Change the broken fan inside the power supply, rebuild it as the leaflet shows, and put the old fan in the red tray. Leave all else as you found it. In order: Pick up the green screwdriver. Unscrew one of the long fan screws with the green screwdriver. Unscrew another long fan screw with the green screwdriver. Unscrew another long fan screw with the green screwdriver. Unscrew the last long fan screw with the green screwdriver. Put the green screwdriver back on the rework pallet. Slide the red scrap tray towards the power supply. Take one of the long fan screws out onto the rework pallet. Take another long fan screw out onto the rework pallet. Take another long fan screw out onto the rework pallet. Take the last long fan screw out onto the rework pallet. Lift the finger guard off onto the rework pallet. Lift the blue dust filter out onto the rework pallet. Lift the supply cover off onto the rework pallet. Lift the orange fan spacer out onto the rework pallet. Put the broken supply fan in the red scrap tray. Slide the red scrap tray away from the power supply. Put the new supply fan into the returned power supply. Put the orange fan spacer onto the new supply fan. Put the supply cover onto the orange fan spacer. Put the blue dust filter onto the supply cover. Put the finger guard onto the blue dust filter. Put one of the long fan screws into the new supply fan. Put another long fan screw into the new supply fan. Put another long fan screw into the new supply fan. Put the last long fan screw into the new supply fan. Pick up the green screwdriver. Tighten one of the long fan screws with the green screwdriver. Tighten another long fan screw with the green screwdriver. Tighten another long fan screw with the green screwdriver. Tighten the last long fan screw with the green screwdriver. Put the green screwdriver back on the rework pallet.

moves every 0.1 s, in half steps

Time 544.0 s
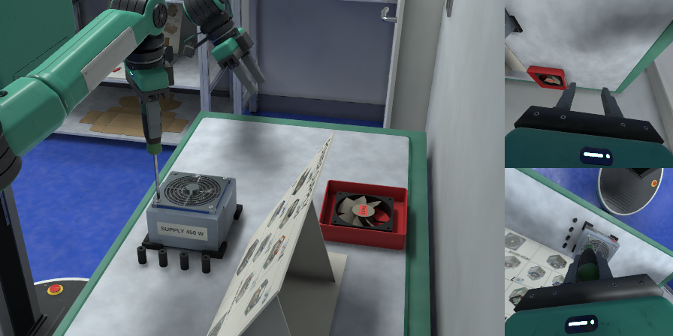C531 R456632508500600500458500591029e411597429 L505647591555582483530500595050e469593693

R497510501500506500500
R496508498500544500500
R496504498500586500500
R496504498500604500500e497494497
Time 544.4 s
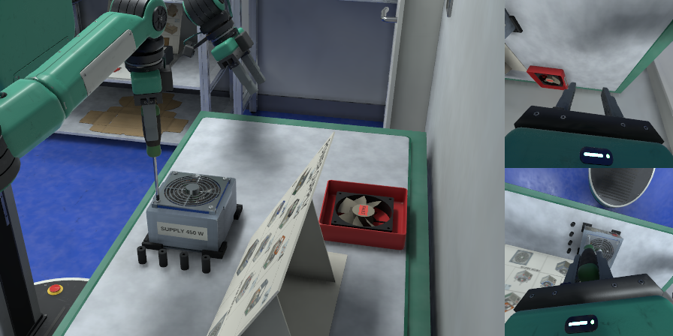C531 R455634508500600500490500600029e411597428 L505647591555582483530500595050e469593693

R496504498500608500500
R496504498500610500500
R496504498500608500500
R496504498502608501500e498494499
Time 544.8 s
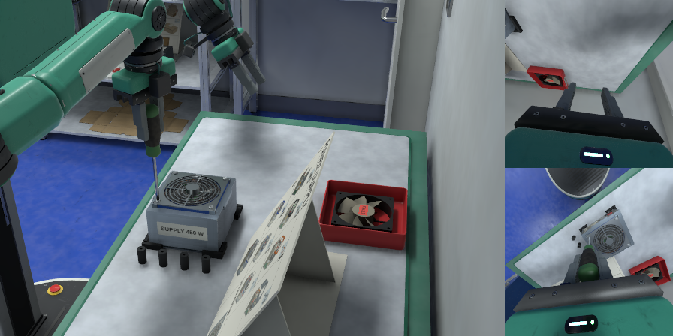C531 R455634508500600500558500581029e410596428 L505647591555582483530500595050e469593693

R496504500502606501500
R497504501500590500500
R497504501500574500500
R497504501500570500500
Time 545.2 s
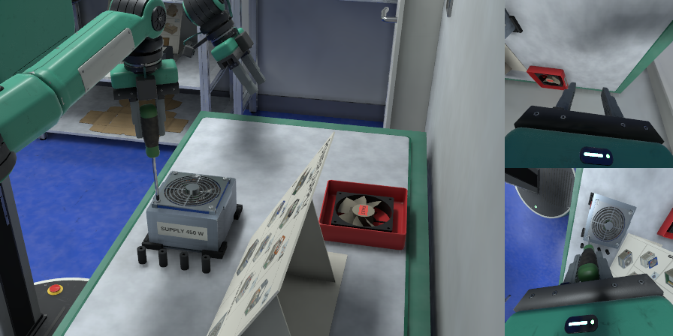C531 R455634508500600500599500516029e410595428 L505647591555582483530500595050e469592693

R497504501501566498500
R497504501501566498500e498494499
R498504499501568498500
R498504499500568500500
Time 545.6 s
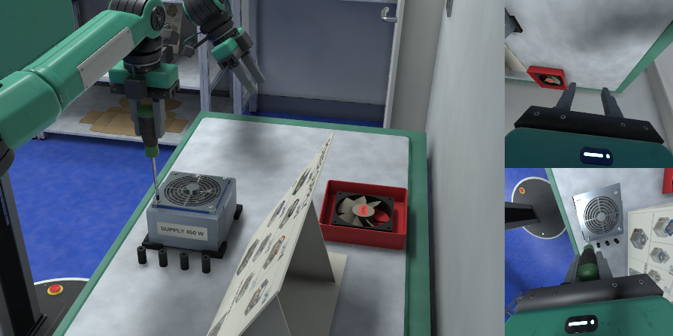C531 R455634508500600500594500466029e410593428 L505647591555582483530500595050e469592693

R497504501500566500500
R497504501501566498500
R497504501501566498500
R500504500500566500500e502496501
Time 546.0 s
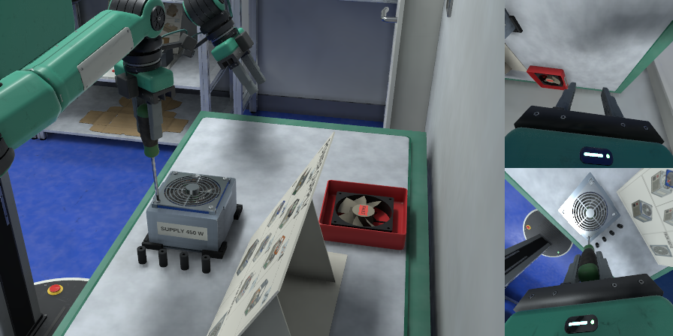C531 R454634508500600500566500425029e410593428 L505647591555582483530500595050e469592693

R500504500500568500500
R497504501501568498500
R497504501501564498500
R500504500501550498500
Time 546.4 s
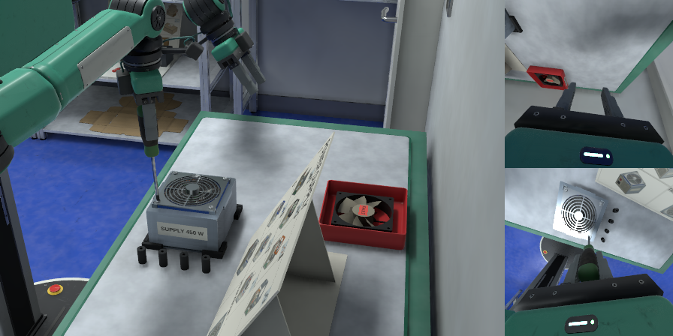C531 R455634508500600500529500404029e410592428 L505647591555582483530500595050e469592693

R498498499500492500500
hold
hold
hold
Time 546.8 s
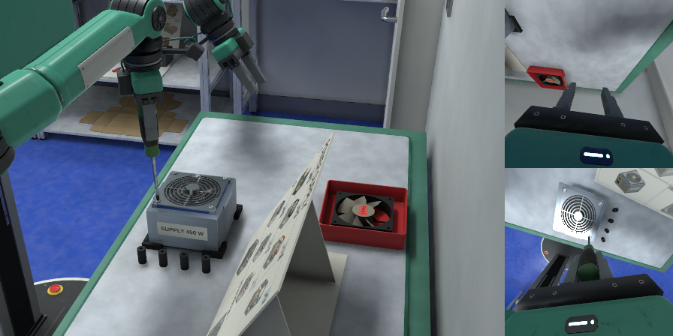C531 R455634508500600500527500404029e410592428 L505647591555582483530500595050e469592693

hold
R497500501498512499500
R497500501500524500500
R497502501500528500500
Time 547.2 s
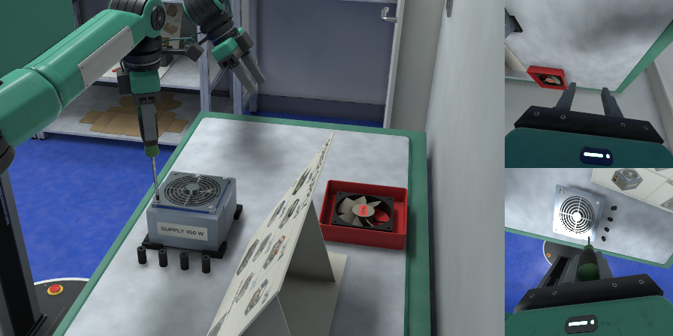C531 R455634508500600500518500402029e410592428 L505647591555582483530500595050e469592693

R497502501500528500500
R497502501500518500500
hold
hold
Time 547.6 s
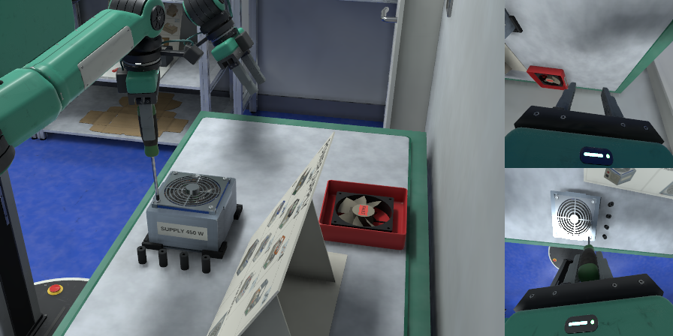C531 R455634508500600500507500400029e410592428 L505647591555582483530500595050e469592693

R497502501500498500500
R497500501500492500500
R498490499
R498482499500496500500
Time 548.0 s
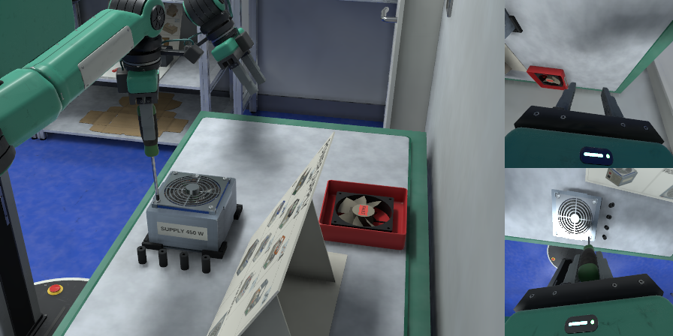C531 R454634508500600500510500400029e410592428 L505647591555582483530500595050e469592693

R497484501
hold
hold
hold
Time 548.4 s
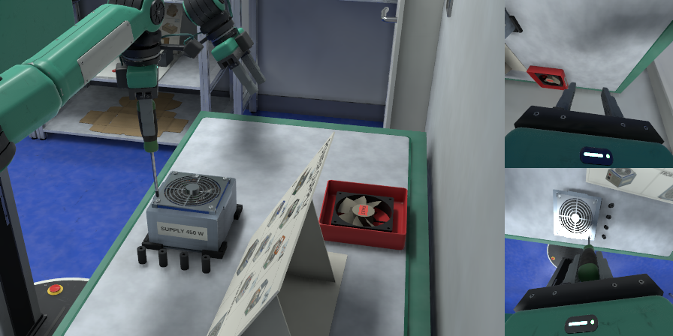C531 R455631508500600500511500401029e410591428 L505647591555582483530500595050e469592693

R497480501
R499464502502500501500 L495498496
R511464509508494501500 L486490478498508495500
R524476515516488503500 L474482455497518492500
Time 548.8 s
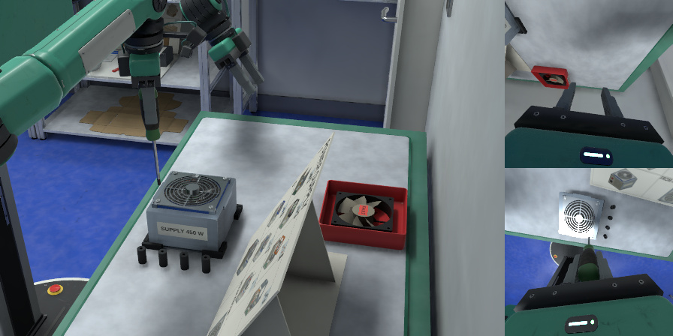C531 R456625510499600504514504401029e411589429 L503645588556580479534500594050e469592692

R535492520524482504500e507514503 L462474433494526489500
R544504524529478504500e509520504 L454470418493530486500
R546506525532476508500e517530510 L448468411492534483500e528494453
R545506527531476510500 L448464411491534485500e527492451
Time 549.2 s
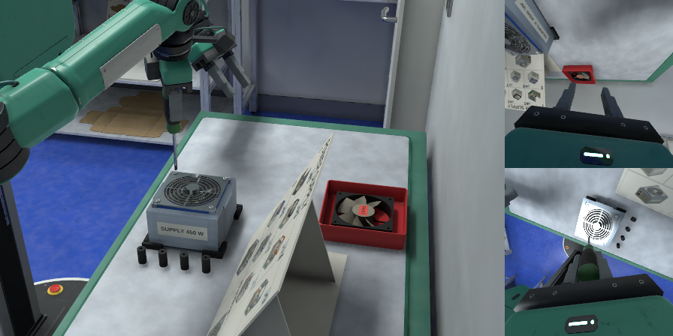C531 R465626514493597523527524407029e414594430 L495640572557574465552500585050e475591684

R544506529531478510500 L446462410489534486500e526496448
R539506524529480509500 L446466410489534486500e526500448
R531502518521482507500 L446466410486534487500e522498446
R520502514515488507500 L444466411486534487500
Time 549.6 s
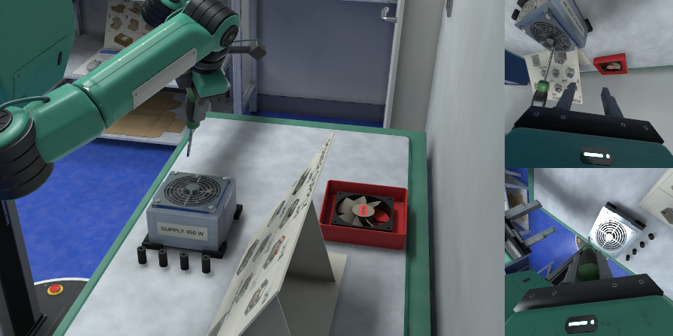C531 R475627519480589541539546420029e419600435 L482632549552563442575500567050e480590671

R509498509507494503500 L445464414485536489500
L446466414484534491500
L463480426488526492500e513508451
L482496437494518495500e511508452
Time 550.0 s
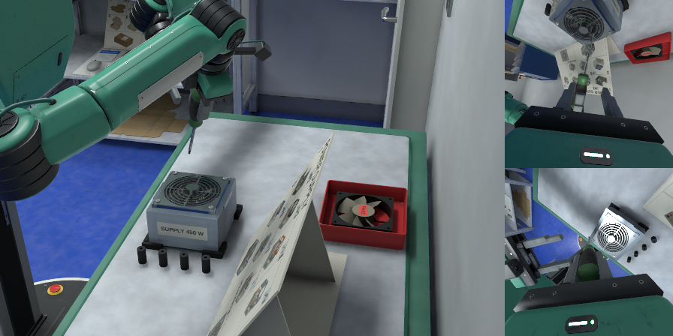C531 R476627520479588543540548422029e421601436 L473626533542554427587500550050e484592660

L501512445495510498500e510520458
L514524454e508524462
L518524460
L515522467
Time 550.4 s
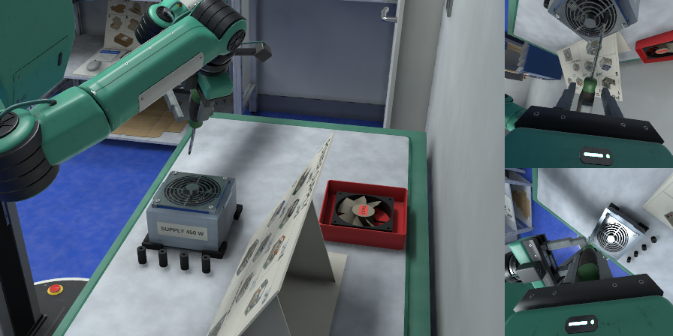C531 R476628520479588543540548422029e421601436 L475631522539552424589500546050e486596650

L507510484
L501502498
hold
hold
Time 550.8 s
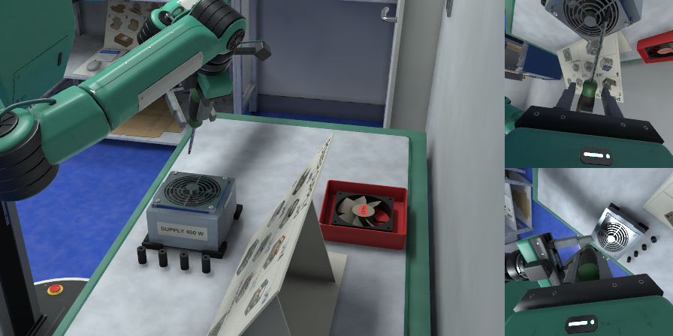C531 R476627520479588543540548422029e421601436 L476632519539552424589500546050e486597649

hold
hold
hold
L498498504
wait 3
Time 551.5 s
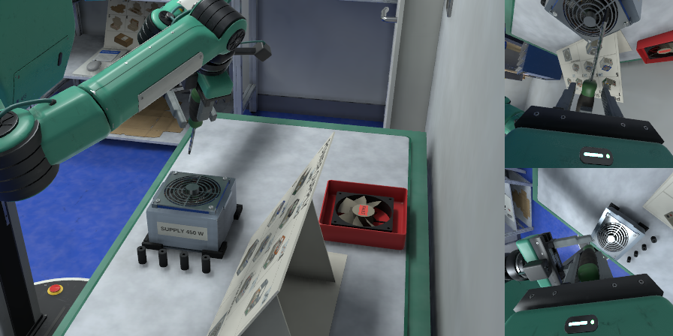C531 R476627520479588543540548422029e421601436 L476632520539552424589500546050e486597649

L497498501500500500460
L497498501500500500460
L499498502500500500464
hold
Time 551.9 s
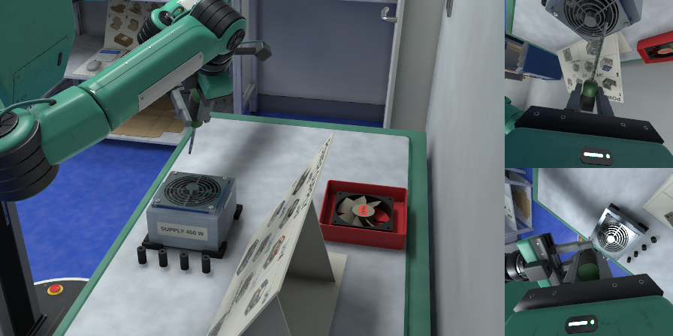C531 R476627520479588543540548422029e421601436 L476632519539552424589500546028e486597649

hold
hold
R497498503500500500521
hold
R497498501
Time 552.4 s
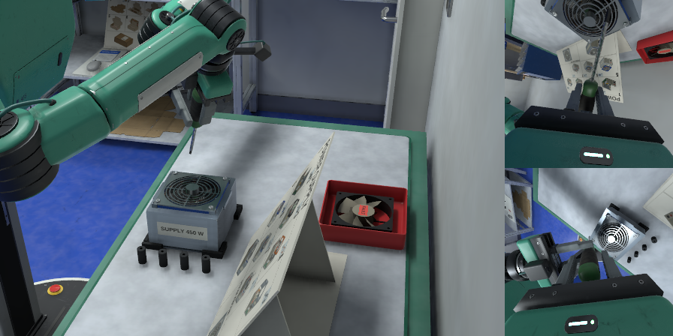C531 R476627520479588543540548422050e421601436 L476632519539552424589500546028e486597649

L497498503
hold
hold
R500486496
R506466487
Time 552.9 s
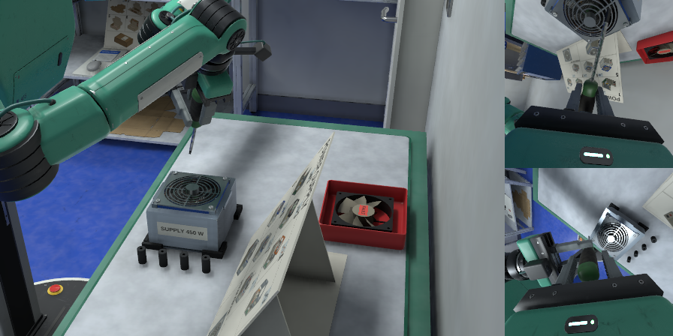C531 R476626519479588543540548422050e421601436 L476633520539552424589500546028e486597649

R510448478
R512438473
R511438466496500498500
R508450458491500496500
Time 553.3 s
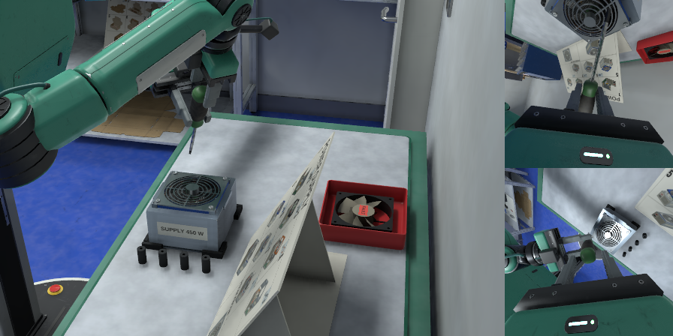C531 R479614513479588542540547421050e421595435 L476633520539552424589500546028e486597649

R500470441482500492500 L503502508504496502500
R491490419468500483500e465466475 L511510520513490506500
R484504405461500480500e450452469 L521518531519484511500
R482510404463500481500e448462470 L529522544524478515500
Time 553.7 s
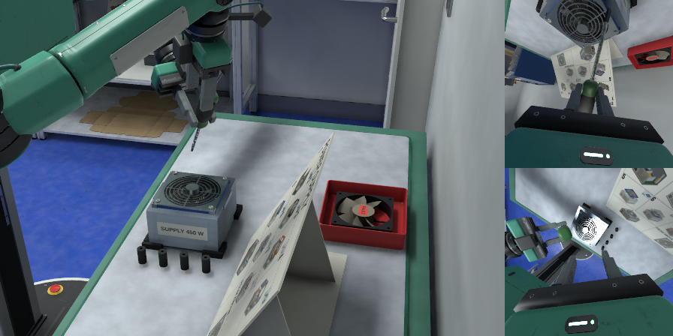C531 R478611495489597522544525414050e413587430 L479635523541560432585500552028e486594649

R483518407468500483500e448486470 L532526550527474519500
R484528409473500488500 L534528551528472521500
R483538416480500491500 L532528550527472523500
R483550420489500495500 L532528552526472525500
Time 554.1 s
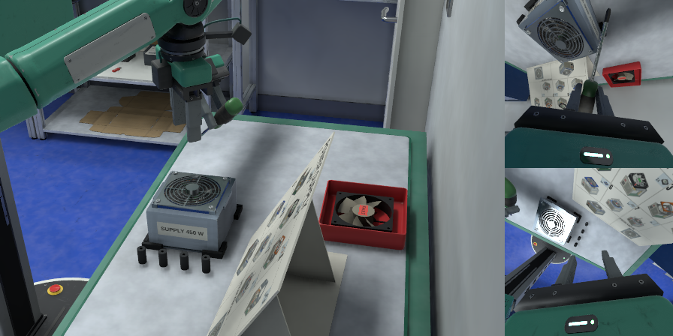C531 R474618475499600502546503411050e400586423 L487642534542579455573501568028e486589649

R483556422495500498500 L529526553526474525500e499486497
R481562426 L529526553523474526500e499492497
R481564426 L528524550521472527500e500500500
R483562426 L527526552520472529500e500504500
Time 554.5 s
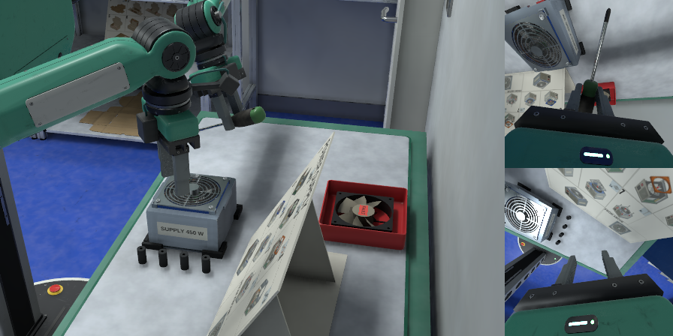C531 R470632458500600500546500411050e388592418 L494648545531592478557500582027e486587650

R484562429 L527526552519472531500
R483560431 L528524550515470529500
R483552440 L530526551512464527500
R487538455 L532528552509456524500
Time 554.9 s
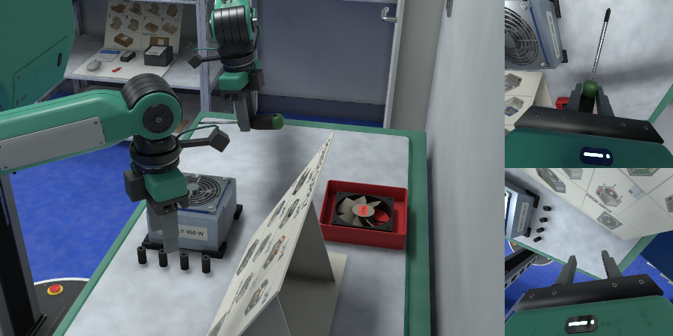C531 R467644444500600501546501411050e378597416 L499653554515599493539500592027e485590651

R492522474 L533532554505446518500
R495508491 L536534556502436514500e496522523
L541538556500428509500e495520526
L544540557498418504500e493522530
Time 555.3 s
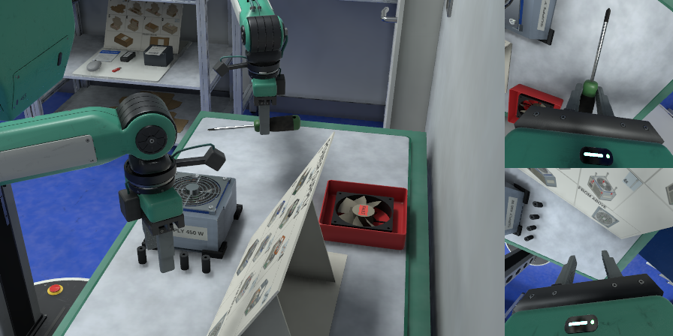C531 R466648438500600500546500411050e376597415 L508661565502600500496500600027e485595657

L545544560500410500500e492524532
Re506496501 L545544560501408498500e492524527
L547544561501406498500e491526525
R499496502e507496503 L548544559501406498500e493524521
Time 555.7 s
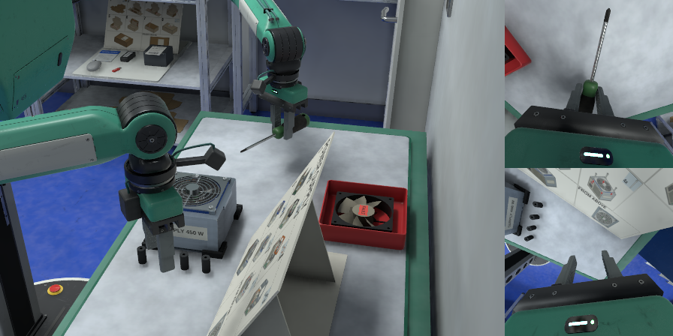C531 R466648438500600500546500411050e376596415 L520672579501600501427500568027e483600664

L540552553501420498500e493530516
L526556536500444500500e495534506
L515552520501468498500e497528497
L502552510501488498500e500526491
